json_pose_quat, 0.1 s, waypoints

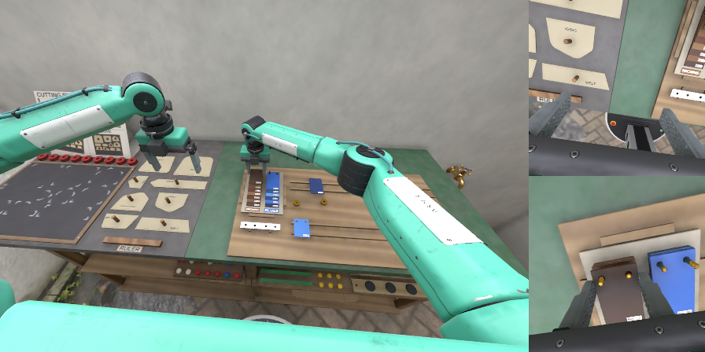R 700 83 881, 0 -1 -100, -1 -100 1, 53. L 509 286 1073, 0 0 -100, 0 -100 0, 110. Base. Camera 136 8 1449, 69 5 -72, 7 -100 0
{"right": {"position": [0.700, 0.083, 0.881], "rotation": [0.003, 1.000, -0.006, 0.001], "gripper": 0.053}, "left": {"position": [0.509, 0.286, 1.073], "rotation": [0.000, 1.000, 0.000, -0.001], "gripper": 0.110}, "base": [0.000, 0.000, 0.000]}

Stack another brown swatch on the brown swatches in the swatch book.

{"right": {"position": [0.700, 0.083, 0.874], "gripper": 0.042}, "left": {"position": [0.509, 0.285, 1.073], "rotation": [0.000, 1.000, 0.000, 0.000]}}
